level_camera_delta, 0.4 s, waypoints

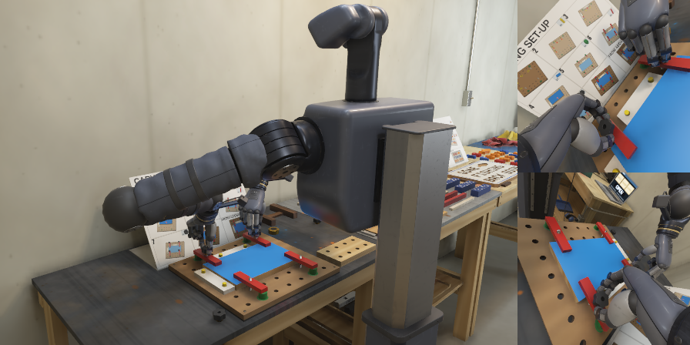R -7 572 1357, 0 100 1, -32 1 -95, 26, tips 14 27 124, 24 67 126, 6 67 125, -10 40 62, -21 40 56. L -156 573 1223, -1 100 -1, 35 -1 -94, 25, tips 15 -26 124, 24 -66 125, 6 -66 125, -10 -40 61, -21 -40 55. Base. Camera 628, 0 26 96, 100 0 0

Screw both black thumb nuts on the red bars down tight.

R500500500499571501485t504519494i499492497m500491497r500500496l500500497 L500500500501572499485t500482495i499509498m499508497r500500497l500500497 B500500500
